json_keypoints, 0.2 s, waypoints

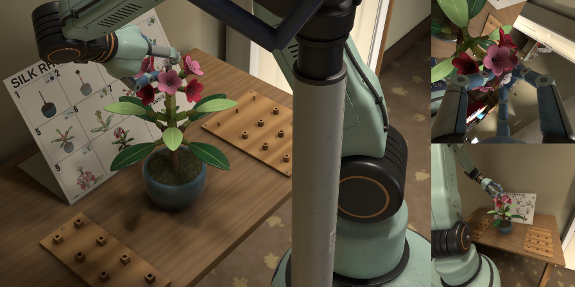R 423 -5 355, -1 -79 -61, 0 -61 79, 36, tips 0 -26 147, 23 13 147, -22 13 147. Base. Camera -293 659 1016, 49 -56 -66, -75 -66 0
{"arm": {"points": [423.6, 90.1, 428.4, 422.6, 11.8, 333.4, 422.8, -22.1, 377.6], "thumb": [0.0, -25.6, 146.7], "index": [22.7, 13.0, 146.6], "middle": [-22.2, 13.0, 146.7]}, "base": [0.0, 0.0, 0.000]}

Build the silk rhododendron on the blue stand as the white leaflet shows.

{"arm": {"points": [423.7, 96.8, 432.9, 422.7, 18.3, 338.1, 422.9, -15.2, 381.8], "thumb": [0.0, -25.4, 146.6], "index": [22.8, 12.9, 146.7], "middle": [-22.3, 12.6, 147.1]}}
